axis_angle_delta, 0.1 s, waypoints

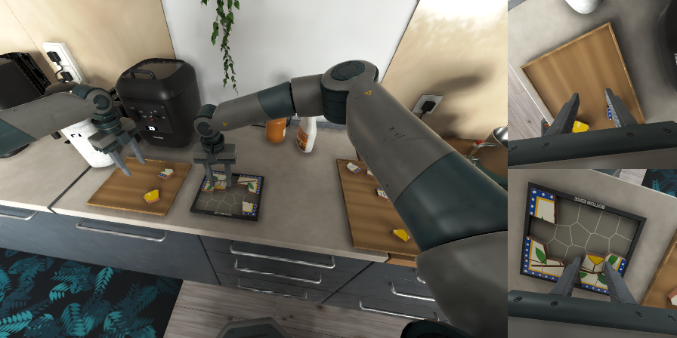R 608 65 32, 0 0 -100, 13 99 0, 50. L 683 372 72, 0 0 -100, 86 -51 0, 56. Base. Head -6 46. Camera 137 -6 586, 69 -7 -72, -10 -99 0

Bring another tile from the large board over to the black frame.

right position: -0.1 -0.5 1.5; rotation: 0.23 0.57 0.79 0.7
left position: 0.0 -0.1 0.0; rotation: 0.00 0.65 -0.76 0.5
base: 0.0 0.0 0.0
head: 0.1 0.0
